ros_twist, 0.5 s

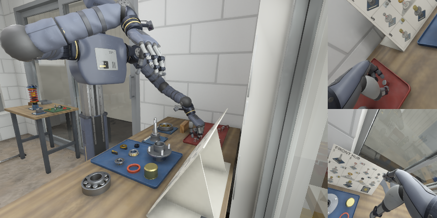R 568 -101 418, 0 0 -100, 100 0 0, 96, tips 15 -12 123, 21 106 124, 4 106 125, -13 107 122, -28 104 102. L 520 315 36, 0 0 -100, -99 15 0, 13, tips 15 -27 124, 15 -67 125, 6 -44 74, -10 -40 66, -21 -39 60. Base. Camera 965 -471 426, -65 72 -24, 74 67 2

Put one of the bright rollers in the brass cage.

right_twist: {linear: {x: 0.000, y: 0.000, z: 0.000}, angular: {x: 0.00, y: 0.00, z: 0.00}}
right_gripper: {position: 0.096}
right_thumb: {thumb_x: 0.000, thumb_y: 0.000, thumb_z: 0.000}
right_index: {index_x: 0.000, index_y: 0.000, index_z: 0.000}
right_middle: {middle_x: 0.000, middle_y: 0.000, middle_z: 0.000}
right_ring: {ring_x: 0.000, ring_y: 0.000, ring_z: 0.000}
right_little: {little_x: 0.000, little_y: 0.000, little_z: 0.000}
left_twist: {linear: {x: 0.000, y: 0.000, z: -0.007}, angular: {x: 0.00, y: 0.00, z: 0.00}}
left_gripper: {position: 0.007}
left_thumb: {thumb_x: -0.002, thumb_y: -0.010, thumb_z: 0.000}
left_index: {index_x: 0.000, index_y: 0.010, index_z: 0.001}
left_middle: {middle_x: 0.000, middle_y: 0.000, middle_z: 0.000}
left_ring: {ring_x: 0.000, ring_y: 0.000, ring_z: 0.000}
left_little: {little_x: 0.000, little_y: 0.000, little_z: 0.000}
cmd_vel: {linear: {x: 0.000, y: 0.000}, angular: {z: 0.000}}
